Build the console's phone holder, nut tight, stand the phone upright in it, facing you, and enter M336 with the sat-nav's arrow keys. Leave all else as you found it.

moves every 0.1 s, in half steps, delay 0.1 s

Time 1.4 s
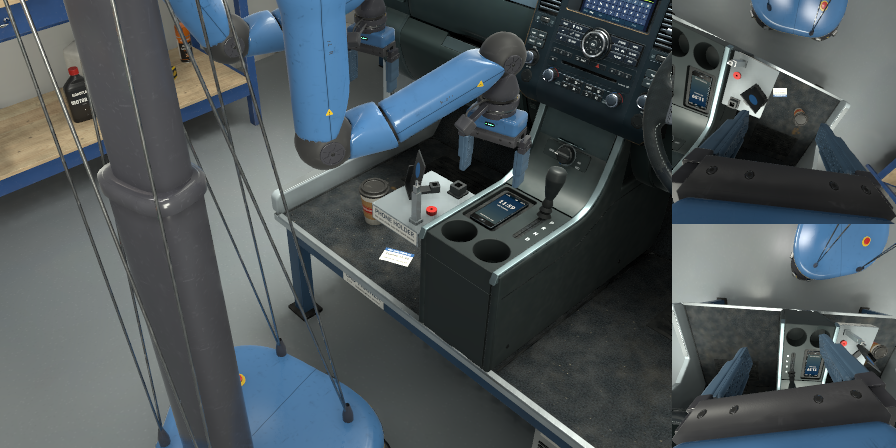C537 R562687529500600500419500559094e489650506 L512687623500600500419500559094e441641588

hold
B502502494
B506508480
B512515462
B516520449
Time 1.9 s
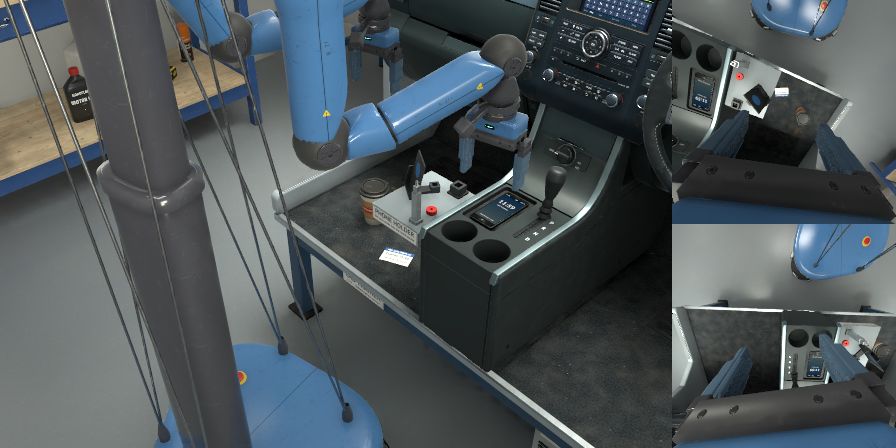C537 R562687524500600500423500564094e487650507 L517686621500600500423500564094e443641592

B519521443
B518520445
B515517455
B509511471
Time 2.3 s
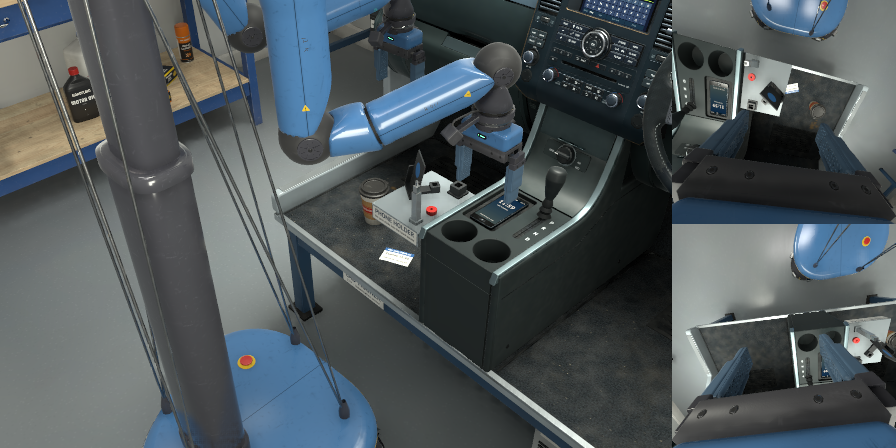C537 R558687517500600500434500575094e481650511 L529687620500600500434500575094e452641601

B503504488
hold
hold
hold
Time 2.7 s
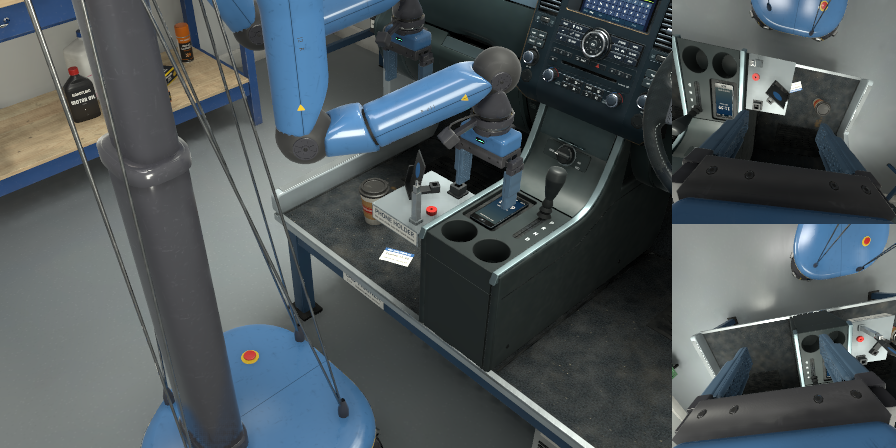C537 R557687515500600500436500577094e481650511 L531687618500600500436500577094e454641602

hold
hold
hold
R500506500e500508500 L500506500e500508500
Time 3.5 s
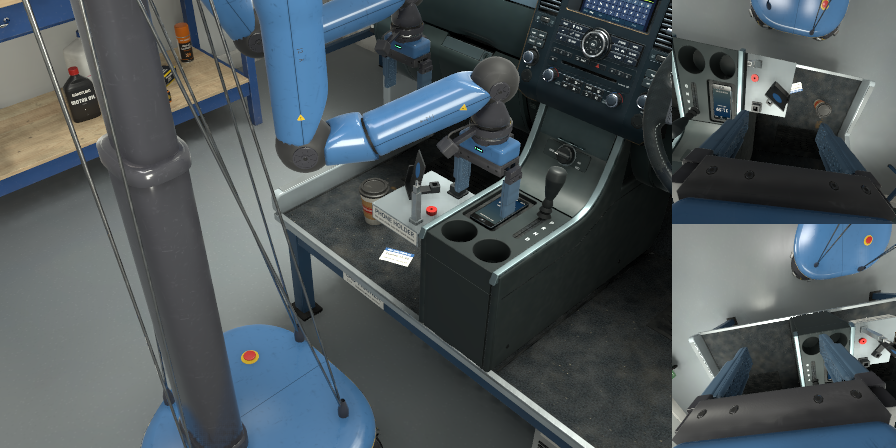C537 R557693515500600500436500577094e481657511 L531693618500600500436500577094e453647602

R500548500e498540500 L500550500e498540500
R500542500e498540500 L500542500e500540500
R500538500e500540500 L500538500e500540500
R500538500e500540500 L500538500e500540500
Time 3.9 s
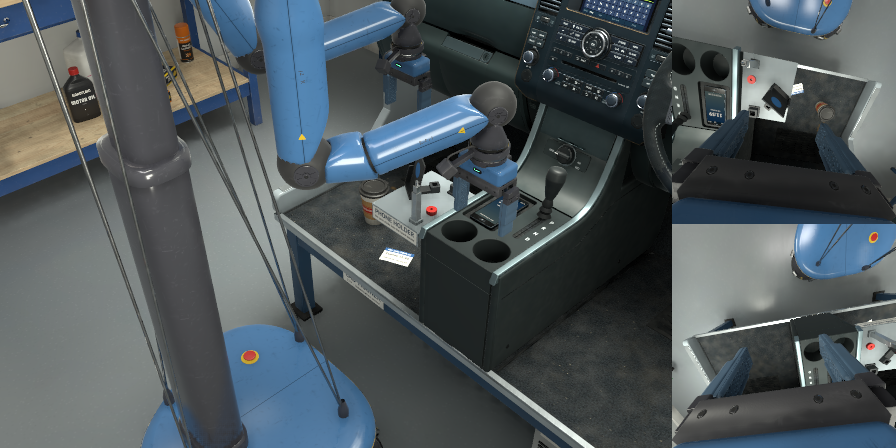C537 R557704515500600500436500577094e480665511 L531704618500600500436500577094e453656602

R500540500e500540500 L500540500e500540500
R500538500e500540500 L500536500e500540500
R500536500e500540500 L500536500e500540500
R500536500e500540500 L500538500e500540500
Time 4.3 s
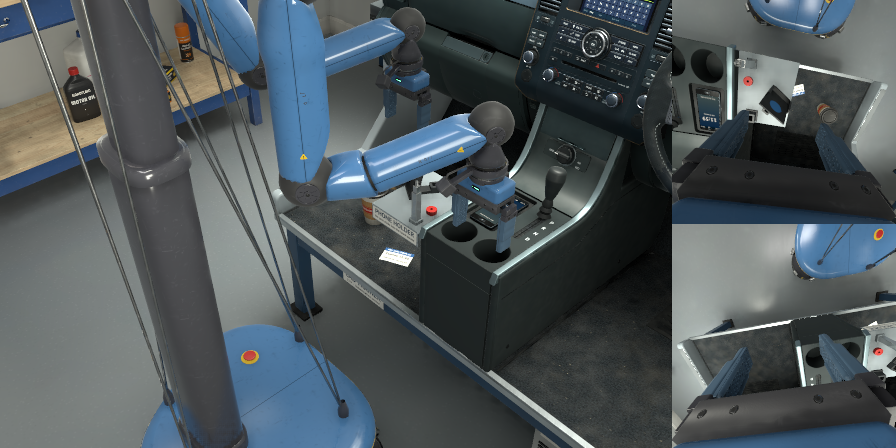C537 R557712515500600500436500577094e480674511 L531712618500600500436500577094e453665602

R500540500e500540500 L500540500e500540500
R500540500e500540500 L500540500e500540500
R500538500e500540500 L500538500e500540500
R500538500e500540500 L498540500e500540500
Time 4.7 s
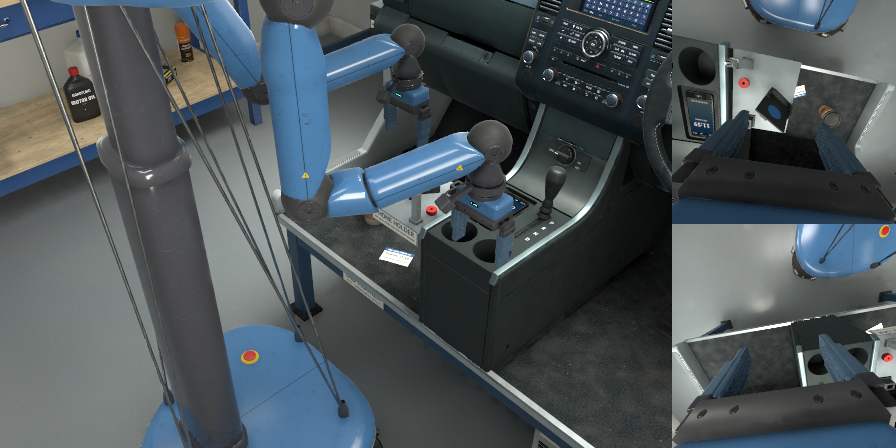C537 R557720515500600500436500577094e480681511 L531720618500600500436500577094e453672602

R500536500e500540500 L500536500e500540500
R500528500e502540500 L500528500e502540500
R500516500e502528500 L500514500e502526500
hold
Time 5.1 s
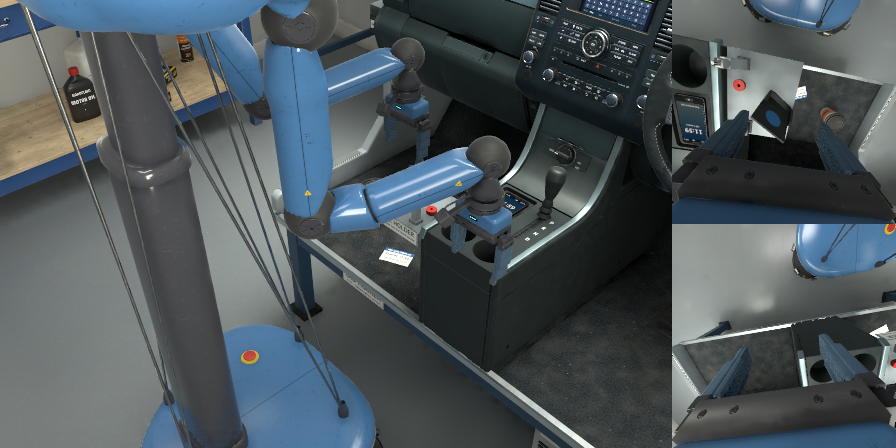C537 R557727515500600500436500577094e481690511 L531727618500600500436500577094e453680602

R498500500
hold
hold
hold
L504502501500506500500
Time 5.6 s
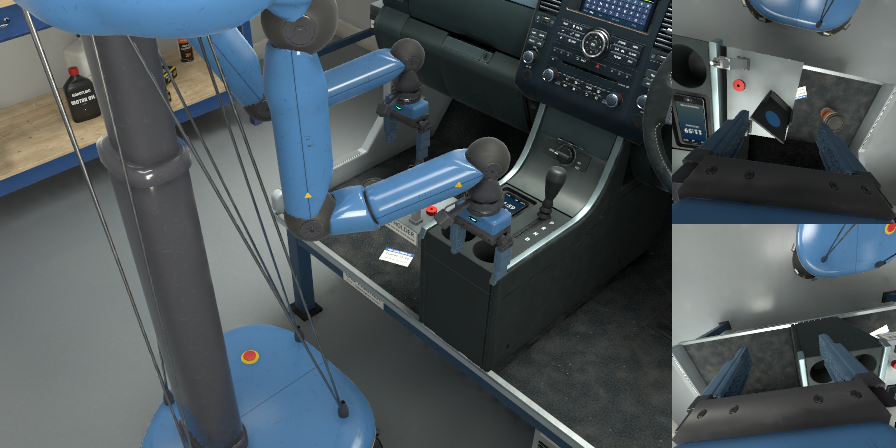C537 R557727515500600500436500577094e481691511 L531727618500600500436500577094e454681602

R500500500 L508504500500514500494
L516508500500536500500
L524512502500556500500
L528514502500566500500
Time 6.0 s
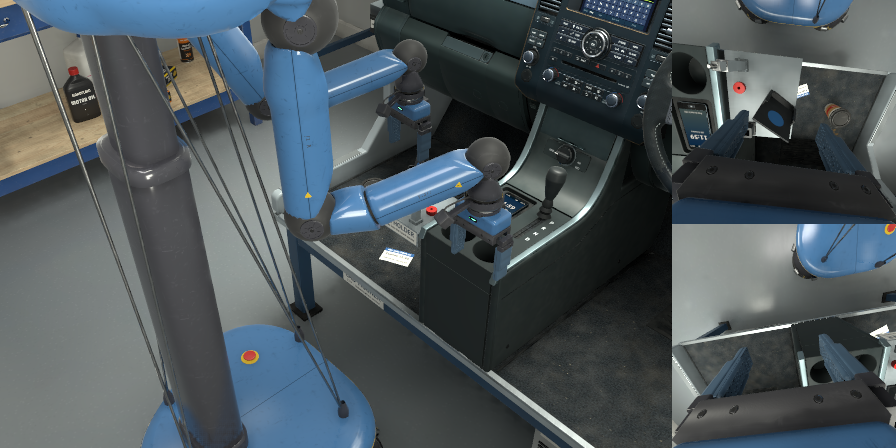C537 R557727515500600500436500577094e481691511 L533729618500600500452500588088e457680603

L528512502500564500500
L520510501500542500500
L512506501500518500500
L506504499
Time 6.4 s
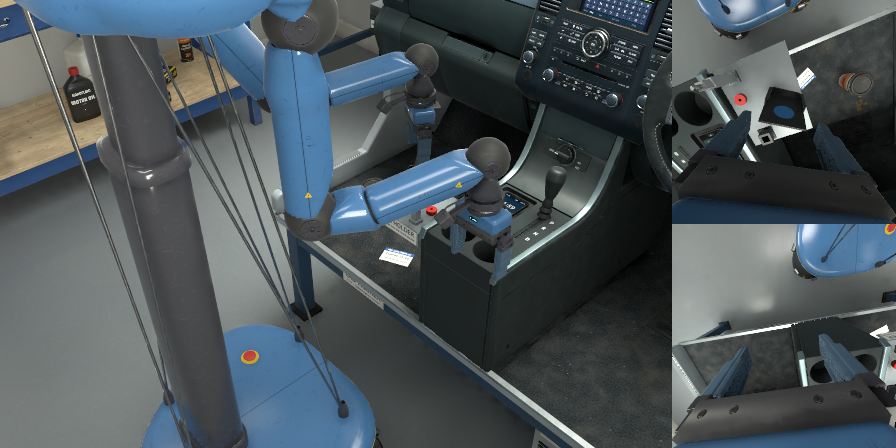C537 R557727515500600500436500577094e481691511 L538731619500600500487500599088e460678603

hold
hold
hold
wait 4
L498506500
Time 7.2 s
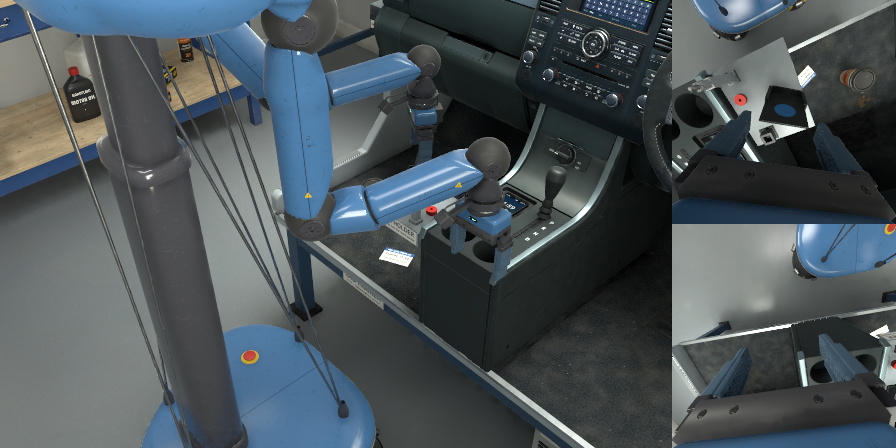C537 R557727515500600500436500577094e481691511 L539732619500600500489500599088e461677603

L500516500
L500536500
L500554502500502498500
L500558502
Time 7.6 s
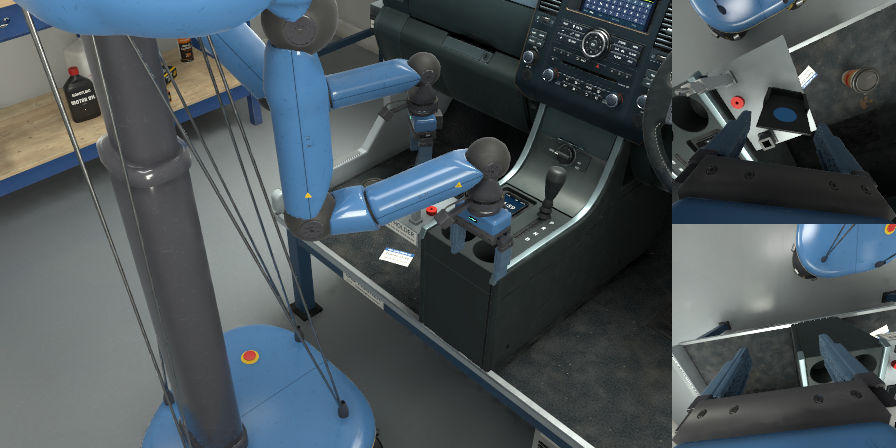C537 R557727515500600500436500577094e481691511 L539738619500600500490500599088e461677603

L500550500500500498494
L500532500
L500518500500500500500
hold
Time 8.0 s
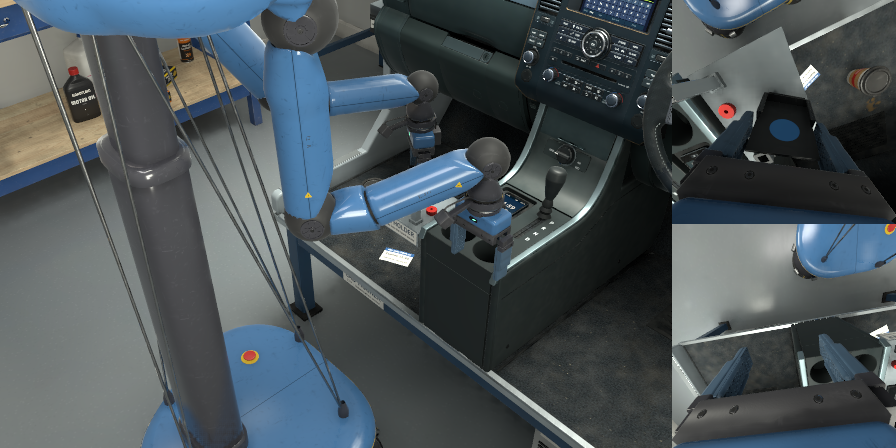C537 R557727515500600500436500577094e481691511 L539747619500600500490500600082e462677603

hold
L500500500500500500460
L498500500500500500460
L498500500500500500490
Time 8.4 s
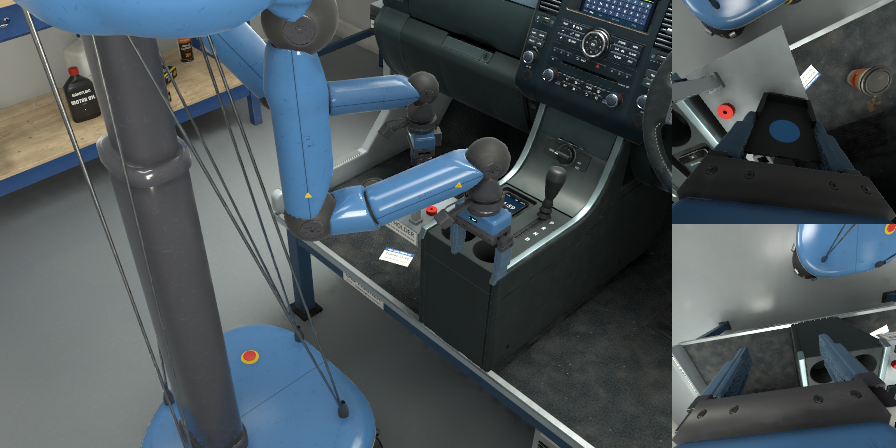C537 R557727515500600500436500577094e481691511 L539748619500600500490500600075e462677603

L500500500500500500490
L500500500500500500490
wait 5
R499500506 L500494500
R494500515500500500489 L500486500
R487498538 L500468500
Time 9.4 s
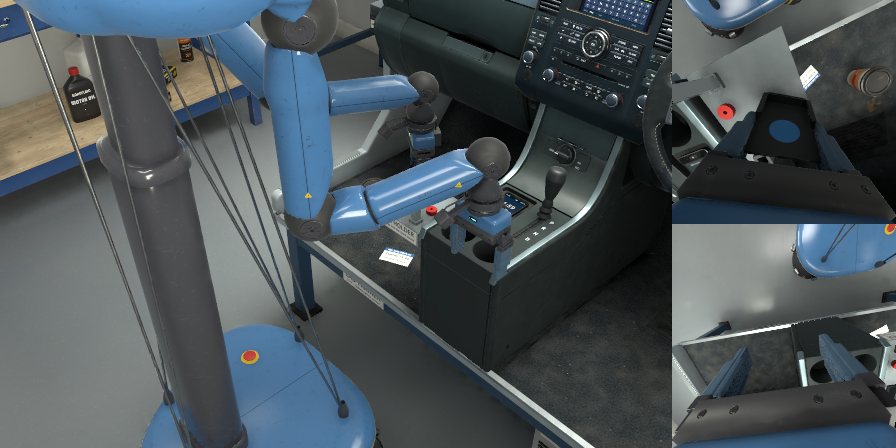C537 R557728516500600500436500577094e481691511 L539747619500600500490500600075e462677603

R482498561500500500477 L495454503
R475498582 L483458521500496500500
R472498596500500500487 L466470539500492500500
R470498602 L452476557500486500500
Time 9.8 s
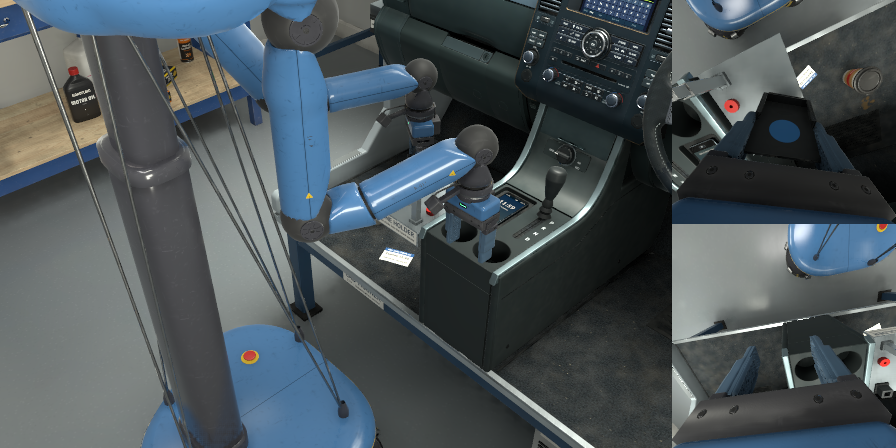C537 R552727531500600499436500577064e479691510 L537738622500600500488500599075e457679604

R470498602502500500487 L443476567500482500500
R470496602 L440478572500478502500
R470496604502502500490 L438478572500474502500
R470496604 L438478572500466500500
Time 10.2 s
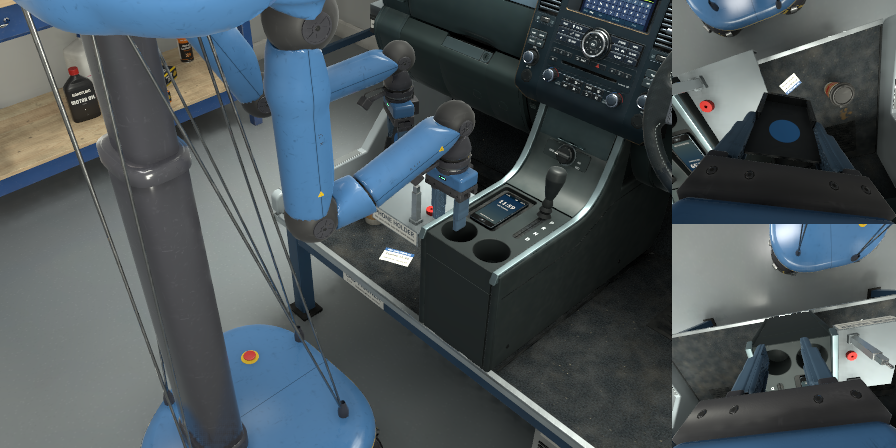C537 R546727553500600499436501577039e483691511 L524733637500600500473500596075e449683608

R470494602 L441480570500460500500
R470496602 L452484557500454502500
R471498600 L466490541501452502500
R475500589 L480494526502470500500
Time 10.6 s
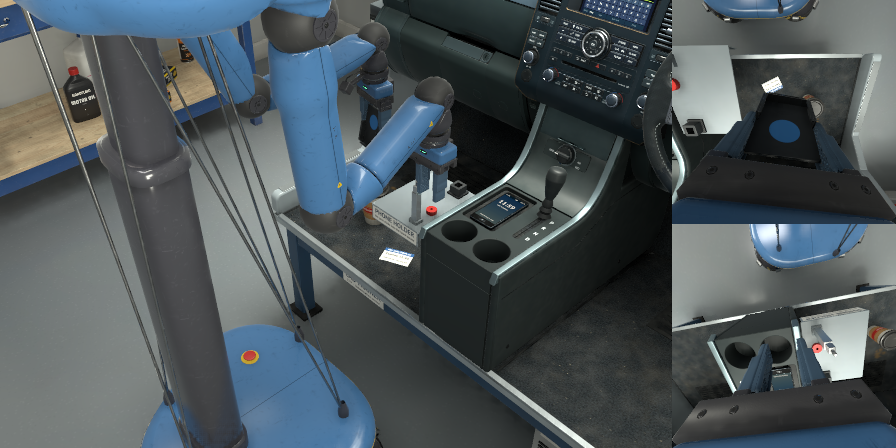C537 R539726573500600499436501577036e488691517 L513730649500600499448501585075e444684611

R481502574 L489496514500490500500
R487500548 L495498505500498500500
R493500523 L500498500
R498500508
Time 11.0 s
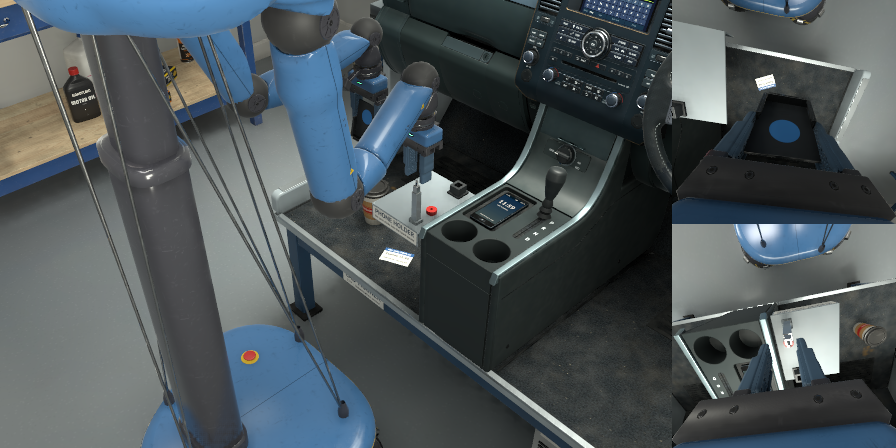C537 R535727589500600499436500577036e492690525 L510729653500600500437500577075e443684612

hold
hold
hold
hold
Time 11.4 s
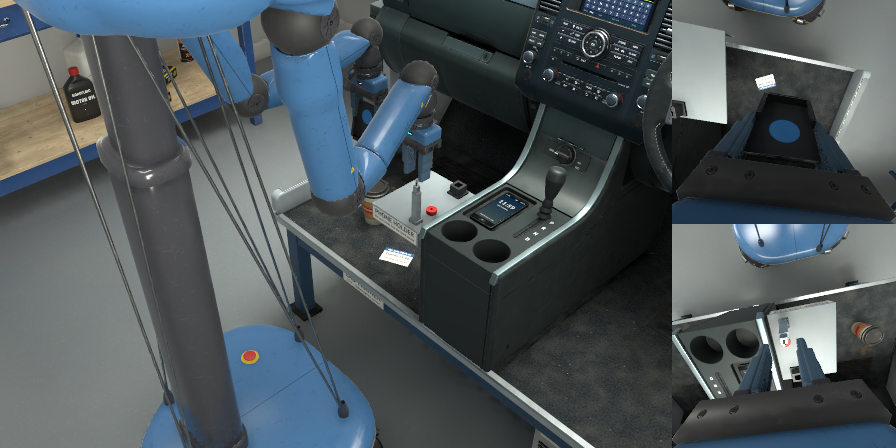C537 R535727590500600500436500577036e492690526 L510729653500600500437500577075e443684612

hold
R499498498
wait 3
R500506500
R500514500
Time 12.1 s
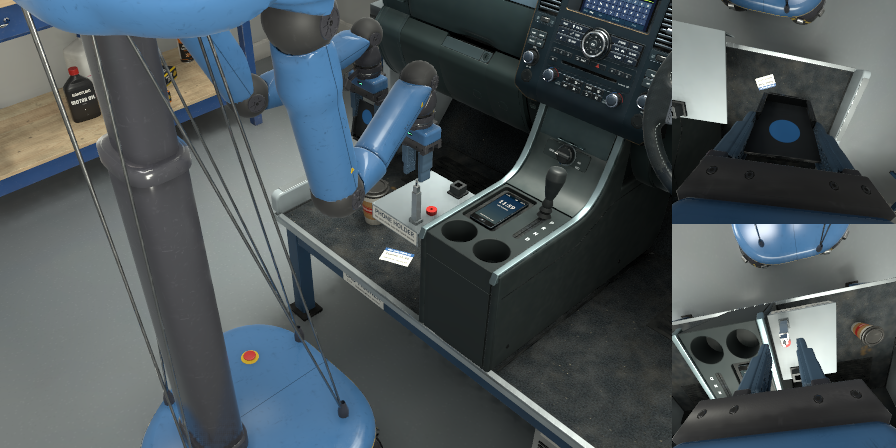C537 R534726589500600500436500577036e492690525 L510729653500600500437500577075e443684612

R500534500
R500554500
R500568500
R500574500500500498493
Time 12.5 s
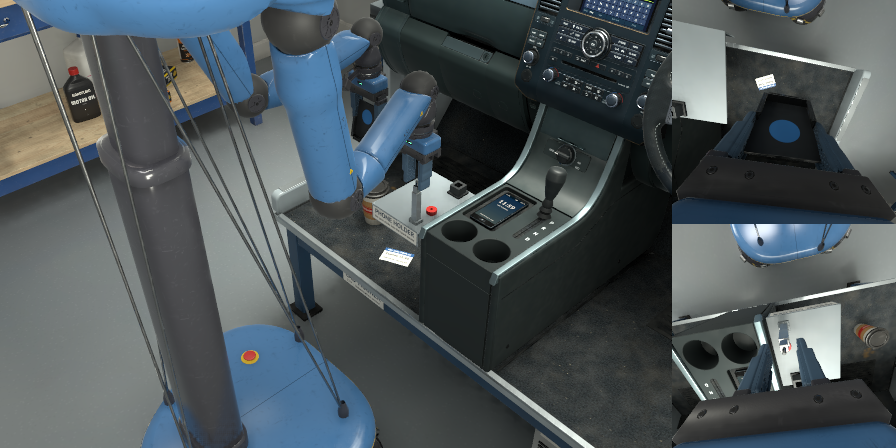C537 R534734589500600500436500577036e491690524 L510729653500600500437500577075e443684612

R500564500
R500548500500500500489
R500528500
R500514500
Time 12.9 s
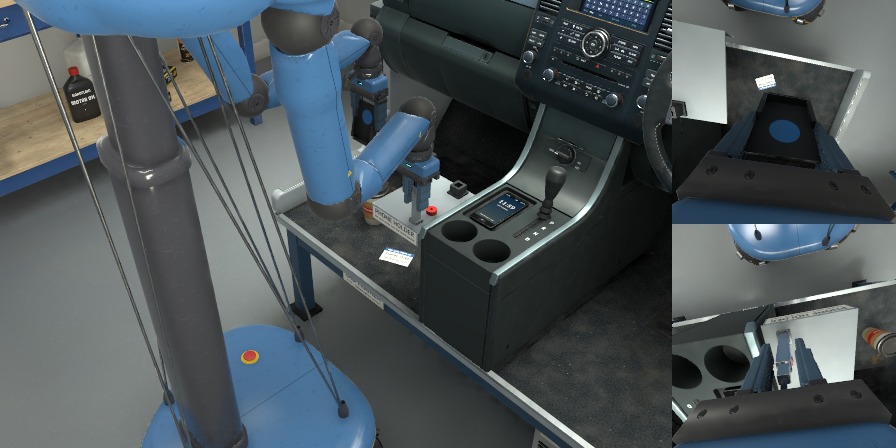C537 R535748590500600499436500577025e491690523 L510729653500600500437500577075e443684612

hold
hold
R500498500500500500475
hold
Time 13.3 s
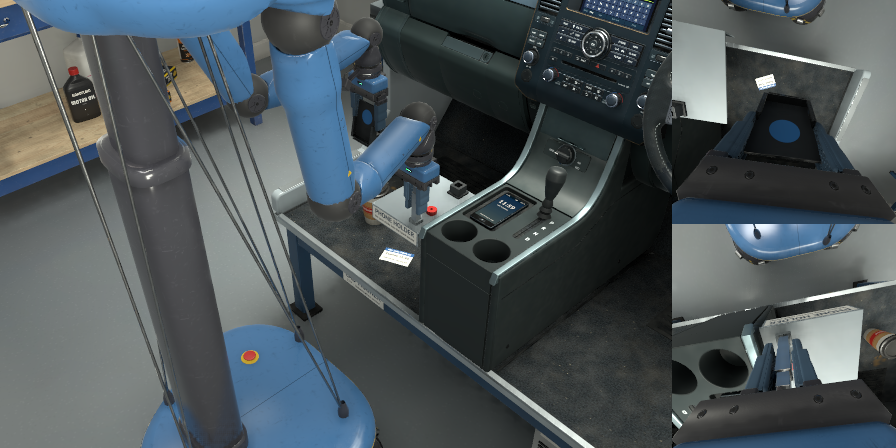C537 R535750590500600500436500577025e491690523 L510729653500600500437500577075e443684612

hold
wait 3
R500494500
R500486500
R502472500
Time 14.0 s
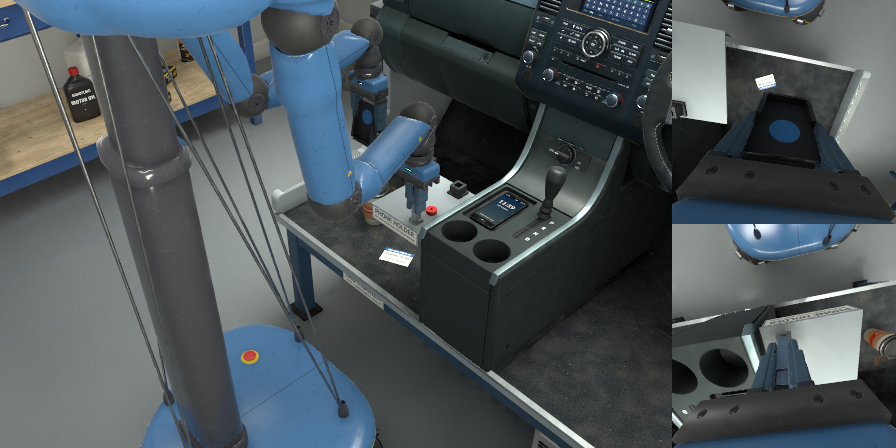C537 R535750590500600500436500577016e491690523 L510729653500600500437500577075e443684612

R505462505
R520468519
R537480535
R555488554 L500500500
